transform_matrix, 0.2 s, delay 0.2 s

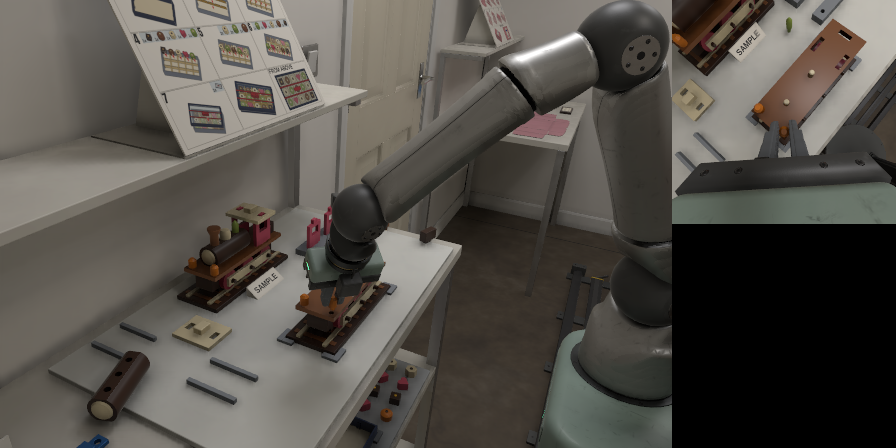R 494 168 107, 33 -33 -88, -71 -71 1, 13. Base. Camera 165 837 591, 40 -81 -43, -89 -46 4
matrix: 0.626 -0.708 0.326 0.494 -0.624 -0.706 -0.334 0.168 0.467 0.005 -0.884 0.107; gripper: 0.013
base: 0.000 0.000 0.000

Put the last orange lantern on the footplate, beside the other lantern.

matrix: 0.624 -0.708 0.332 0.494 -0.621 -0.706 -0.339 0.169 0.474 0.006 -0.880 0.103; gripper: 0.009
